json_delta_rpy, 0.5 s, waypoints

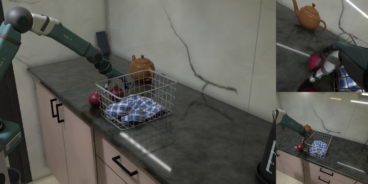R 520 -395 51, 16 14 -98, 51 -86 -4, 94, tips 15 -8 124, 21 101 125, 4 101 126. Camera -939 -776 674, 91 17 -39, 18 -98 -2

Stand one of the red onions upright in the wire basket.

{"arm": {"position": {"x": 2.1, "y": 1.5, "z": -13.5}, "rotation": {"roll": -0.1, "pitch": -0.1, "yaw": 0.0}, "grip": 0.93, "thumb": {"thumb_x": 0.0, "thumb_y": 5.5, "thumb_z": 0.1}, "index": {"index_x": 0.0, "index_y": -6.1, "index_z": 0.0}, "middle": {"middle_x": 0.0, "middle_y": -5.4, "middle_z": 0.0}}}
